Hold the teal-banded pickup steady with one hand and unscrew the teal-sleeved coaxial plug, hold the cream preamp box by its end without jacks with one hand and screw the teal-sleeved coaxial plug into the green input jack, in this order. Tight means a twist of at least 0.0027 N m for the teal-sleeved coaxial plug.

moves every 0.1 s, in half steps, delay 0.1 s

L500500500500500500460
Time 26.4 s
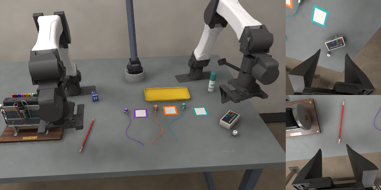C536 R435638397500600503598499522075 L579639428499600502598501521075

L486498506496504500460
L465498516487512500472
L442494532479520501500
L421488543473528500500
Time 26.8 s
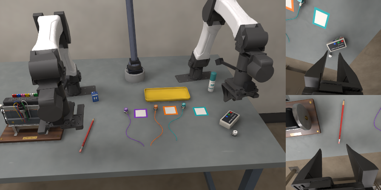C536 R435638397500600503598499522075 L576640430499600497599502516034

L412484552469530500500
L409484558469530500500
L410488560470528498500
L408496564471528499500
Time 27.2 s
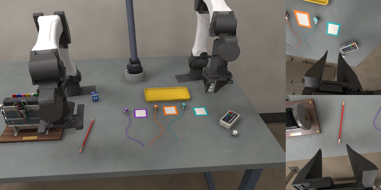C536 R435638397500600503598499522075 L560637439496597477600503496034

L413510564471528499500
L419524560473528500500
L439546548480520499500
L467564531492510498500
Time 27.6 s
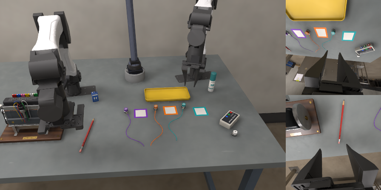C536 R435638397500600503598499522075 L543639450489591460597501477034

L490566515
L498550508
L501528503
L502518501
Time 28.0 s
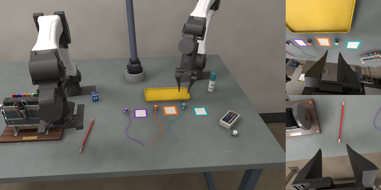C536 R435638397500600503598499522075 L541649452489591459597500475034

L502512501501500498500
hold
L501504503
L501504503
hold
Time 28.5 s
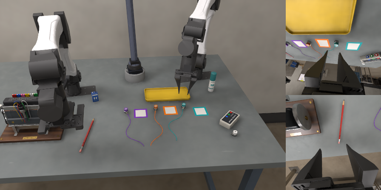C536 R435638397500600503598499522075 L541651452489591459597500475034

hold
L501502498
L504508491502502496500
L506516483504504493500
L511530478506504492500
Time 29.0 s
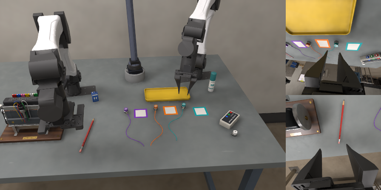C536 R435638397500600503598499522075 L541651452490591460597500474034

L511540478508504493500
L507542486
L503538495
L502530501
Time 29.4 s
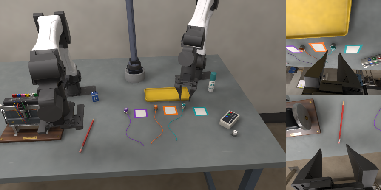C536 R435638397500600503598499522075 L542658449493593464596496472034

L503522499
L500514500
L502508501
hold
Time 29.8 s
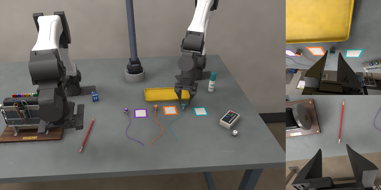C536 R435638397500600503598499522075 L542662449493593464596496472034

L500504500501502498467
hold
hold
L500502500500500500500
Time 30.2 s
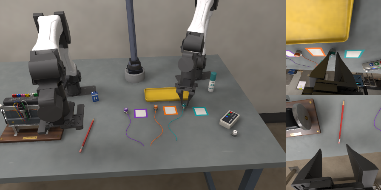C536 R435638397500600503598499522075 L543662449493593464596496471015

hold
hold
R515494505495488493461 L498470499499500502500
R533486514490476484500 L493442496498504504500
R547482523485466477500 L476424481489520513500
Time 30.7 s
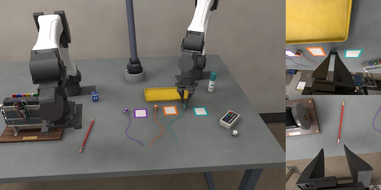C536 R436638397503600502597497526050 L543660449493593465596497471014

R555480529480460472500 L463432466481536520500
R560480532479456470500 L454448462480548523500
R561478534480454468500 L456464463481552524500
R560478532480452468500 L457474461480552526500
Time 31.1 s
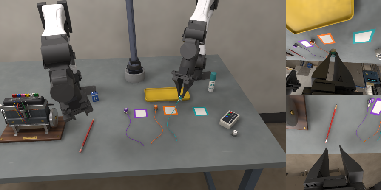C536 R447634402521598493585486551036 L536649444473588461586504450014

R559478534480452468500 L455476460480554528500
R558478531480454468500 L453476459478554527500
R558478531479454470500 L454476462478552527500
R559476534479454470500 L456476463478552527500
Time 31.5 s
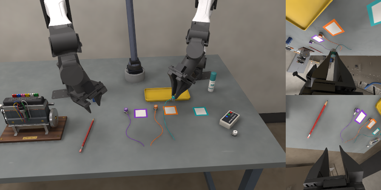C536 R458630408543590490562479575036 L528646438446577466563510423014

R562476537480452468500 L458476464478552527500
R562476537480452468500 L461480470481548524500
R563478535480454468500 L465484476485540522500
R565480536480454468500 L474486480488532516500
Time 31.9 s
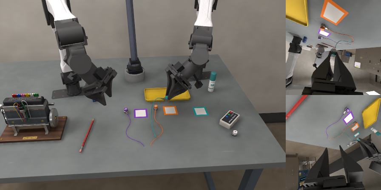C536 R469626414562578495532480593036 L520643434426564479533508406014

R566482539480452468500 L481488484489524513500
R571484542478452467500
R575488543480454468500 L494494495
R583500543483458471500
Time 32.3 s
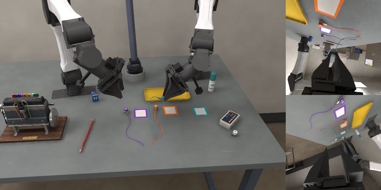C536 R482623421577564507500490600036 L517641432420558486520505402014

R586514538486464478500
R581530531491476487500
R569538523498490495500
R549534518
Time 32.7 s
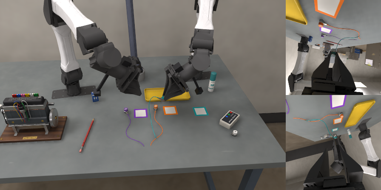C536 R498626427582555517479500598036 L517641432420558486520505402014

R530524511
R517516506
R512514504
hold
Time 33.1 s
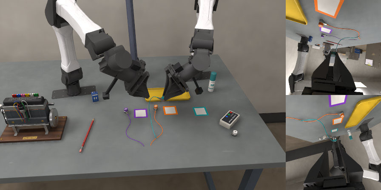C536 R503629428582554518479500598036 L517641432420558486520505402014

hold
hold
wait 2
R508508506496502498490
R517510511494506495500
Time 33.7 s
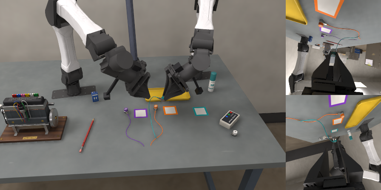C536 R504630429582554518479500598032 L517641432420558486520505402014

R527518518494508490500
R533522519494508490500
R534526517497506492500
R532524511504508497493
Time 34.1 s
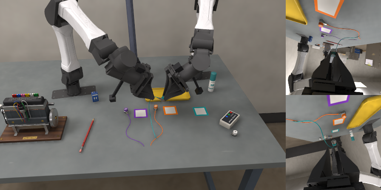C536 R509634432585551512483504598026 L517641432420558486520505402014

R524520505538524505500
R513514500574542512500
R508508502596554514500
R504502500602560515500
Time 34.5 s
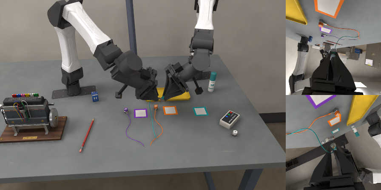C536 R513637432586550511502474597019 L517641432420558486520505402014

R503502499602560515500
R504500497603560513500
R501500498603560513500
R500500500602560515500
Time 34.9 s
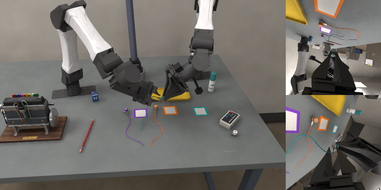C536 R513638432586550511538423551019 L517641432420558486520505402014

R499502502604560515500
R499504502604560515500
R503500504605562514500
R506498505600560514500
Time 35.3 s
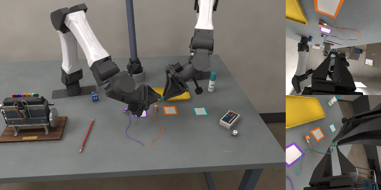C536 R513637433586550511551418476019 L517641432420558486520505402014

R504498502592554512500
R502496501580546510500
R499494502553532506500
R498494504526516502500
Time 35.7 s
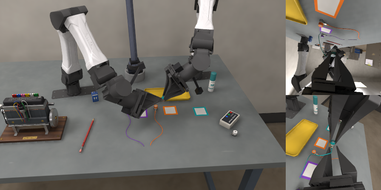C536 R514638433586551511538453421019 L517641432420558486520505402014

R499496502509506500500
hold
hold
hold
R503502508507496504500
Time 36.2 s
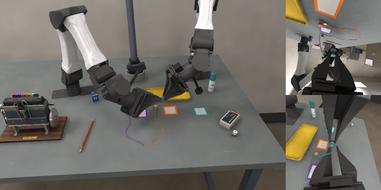C536 R514637433586550511535459416019 L517641432420558486520505402014

R505504512513494504487
R505504509512494504500
hold
R503500504502498501500
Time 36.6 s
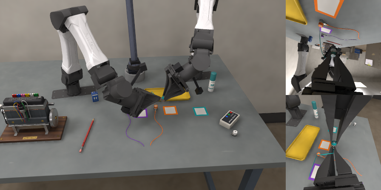C536 R514638434584551516538465414005 L517641432420558486520505402014

R503500504496496500500
R501500498463478493497
R500502496427456484500
R504502500402440481500
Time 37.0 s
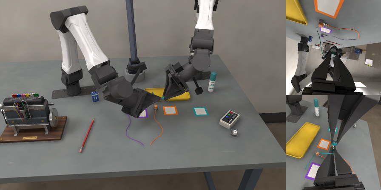C536 R514638434584552515543452424005 L517641432420558486521505402014

R507500504393432478507
R504496500388432478500
R504490502389432477500
R504490502391432477500
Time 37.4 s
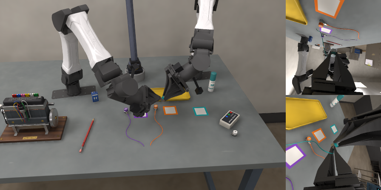C536 R514638434584552515553416495005 L517641432420558486521505402014

R503490504389430477500
R501492507393432478500
R500494509393432478500
R500496509393430478500
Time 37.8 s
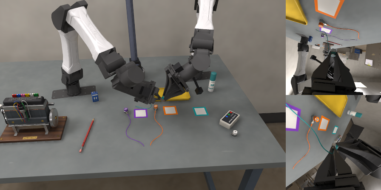C536 R514638433585552514527436572005 L517641432420558486520505402014

R503494508393430478500
R500496509393432478500
R500496509393432478500
R499496511393432478500
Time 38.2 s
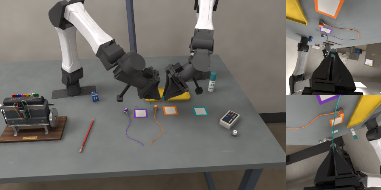C536 R515637433585550514483501599005 L517641432420558486521505402014

R497498510393432481500
R497500510398436481500
R497500510408442484513
R497502510441462489500
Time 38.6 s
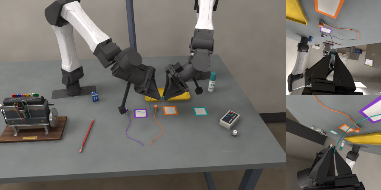C536 R515636433585550514452564560005 L517641432420558486521505402014

R498502508475482497500
hold
hold
hold
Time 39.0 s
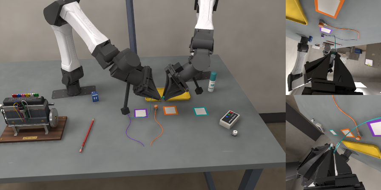C536 R515636433585550515449576541005 L517641432420558486521505402014

hold
hold
R496504507508502502500
R496508505544522510500
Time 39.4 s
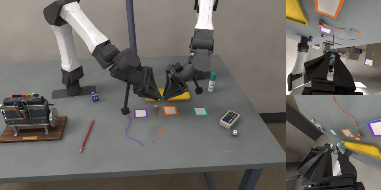C536 R515636433585550515449575541018 L517641432420558486521505402014

R496510505582546518500
R499506502607562522500
R498504499616568523500
R498504499616568523500
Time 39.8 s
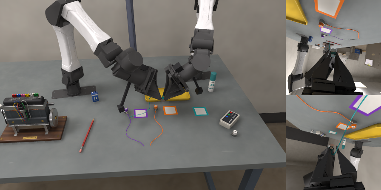C536 R514638434585551516463536585018 L517641432420558486520505402014

R500502500614568523500
R500500500614568523500
R500498500614568523500
R500500500614568523500
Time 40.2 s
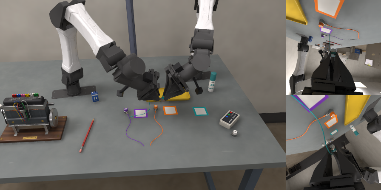C536 R514638434585551516505462593018 L517641432420558486521505402014

R500502500614568523500
R501502498612568522500
R501498498610568521500
R498496499613568520500
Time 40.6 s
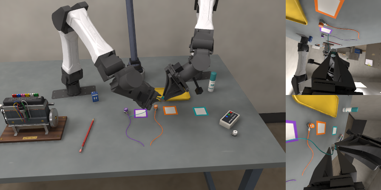C536 R514638434585551515544417533018 L517641432420558486521505402014

R497494501613568520500
R499496502608564520500
R499498502597556516488
R500496500564538509500
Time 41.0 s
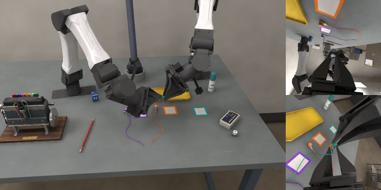C536 R514637434585551515551429451017 L517641432420558486521505402014

hold
hold
R499494497493496496500
R502500501459476493497
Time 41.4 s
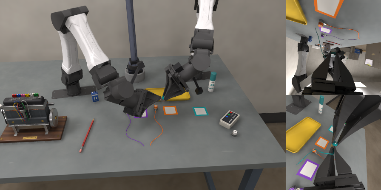C536 R514638434585551515547443433005 L517641432420558486521505402014

R503504504422452486500 L497496496
R504500502396436480500
R502494501386430477507
R504492502384430477500
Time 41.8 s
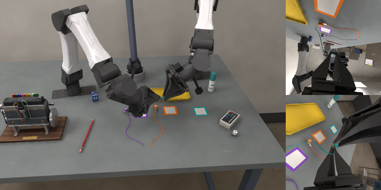C536 R514638434584552515553417485005 L517641432420558486520505402014

R504492502386428477500
R503490504386430477500
R503490504386428477500
R504490506387428476500
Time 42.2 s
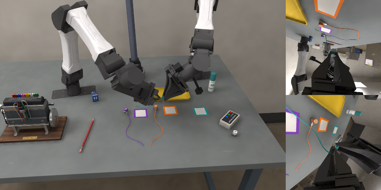C536 R514638433584552514530432567005 L517641432420558486520505402014

R503492508389430477500
R503492508387430476500
R502492510387428476500
R502494510389428477500
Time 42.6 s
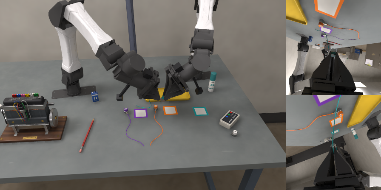C536 R514637433585551513486498599005 L517641432420558486520505402014

R499494511390430479500
R499496511394432479500
R499498511406440483513
R499498511441460489500
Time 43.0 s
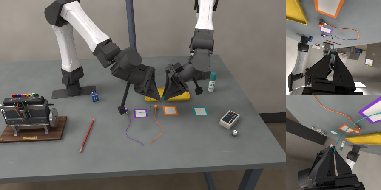C536 R515636433585550514452564560007 L517641432419558486520505402014

hold
R500498504494494499500
R498500504504502500500
R497504501541524507500
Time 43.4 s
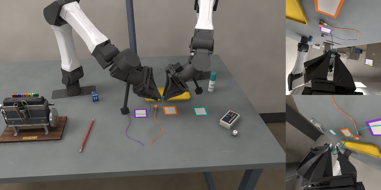C536 R514637434585551515448575541018 L517641432419558486520505402014

R497506501581546516500
R500504500607562522500
R498502499616568523500 L498496495
R500504500616568523500
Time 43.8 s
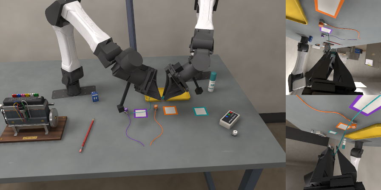C536 R514637433585551515463536585018 L517641432419558486520505402014

R500502500616568523500
R500502500614568523500
R500500500612568522500
R500500500614568523500
